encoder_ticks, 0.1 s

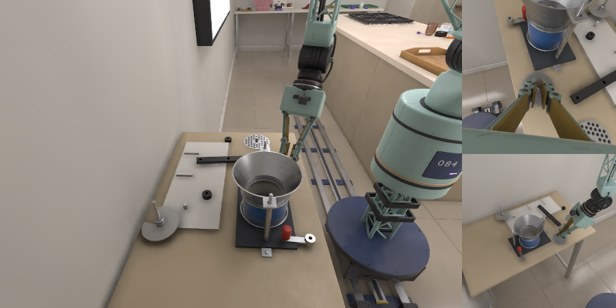R joints 88 40 139 116 30 1, 207 -579 33, 46 -21 -86, -42 -91 0, 11. Torso joints 151. Camera 810 -715 527, -80 -6 -60, -6 100 -2
3045,2508,3627,3369,2390,2062,11,151

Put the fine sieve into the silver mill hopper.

3045,2493,3627,3349,2385,2087,0,151
